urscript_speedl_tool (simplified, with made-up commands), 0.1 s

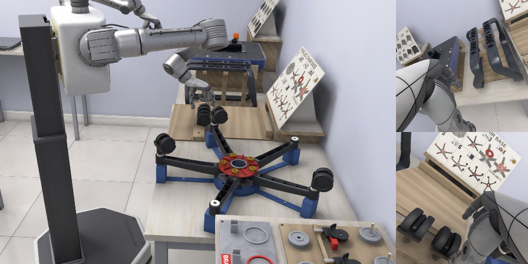R 49 710 1652, 14 99 -1, 99 -14 -2, 52, tips 11 4 134, 16 98 135, 7 47 80, -11 43 71. L -226 528 2114, 0 100 0, -92 0 -39, 53, tips 11 -4 134, 17 -98 136, 7 -47 80, -11 -44 71. Base. Camera 1620, 2 46 89, 100 -4 0

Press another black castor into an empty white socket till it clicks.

right: speedl(in_tool([0.000, 0.000, 0.000, 0.00, 0.00, 0.00]), a=5)
right: rq_move(125)
right: set_thumb([0.000, 0.000, 0.000])
right: set_index([0.000, 0.000, 0.000])
right: set_middle([0.000, 0.000, 0.000])
right: set_ring([0.000, 0.000, 0.000])
left: speedl(in_tool([0.000, 0.000, 0.000, 0.00, 0.00, 0.00]), a=5)
left: rq_move(125)
left: set_thumb([0.000, 0.000, 0.000])
left: set_index([0.000, 0.000, 0.000])
left: set_middle([0.000, 0.000, 0.000])
left: set_ring([0.000, 0.000, 0.000])
set_base([0.000, 0.000, 0.00])
